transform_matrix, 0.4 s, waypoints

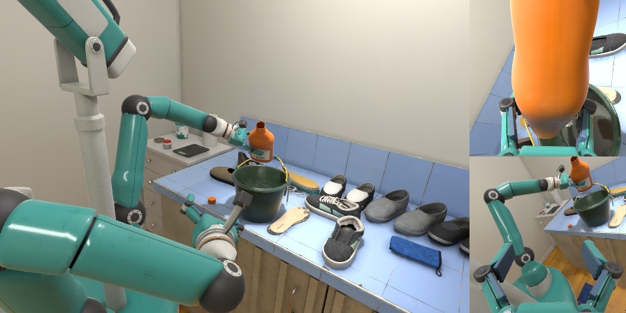R 315 -75 403, -3 100 -7, 88 -1 -48, 96. L 531 460 360, 93 -5 -36, -29 -68 -67, 60. Camera 296 -619 744, 11 92 -37, 99 -10 5
right matrix: 0.479 0.878 -0.026 0.315 0.074 -0.011 0.997 -0.075 0.875 -0.479 -0.070 0.403; gripper: 0.096
left matrix: 0.215 -0.293 0.932 0.531 -0.731 -0.681 -0.046 0.460 0.648 -0.671 -0.360 0.360; gripper: 0.060

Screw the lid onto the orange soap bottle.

right matrix: 0.515 0.822 -0.242 0.397 0.165 0.182 0.969 -0.054 0.841 -0.539 -0.042 0.288
left matrix: 0.179 -0.602 0.779 0.510 -0.568 -0.709 -0.418 0.325 0.803 -0.368 -0.468 0.325; gripper: 0.050
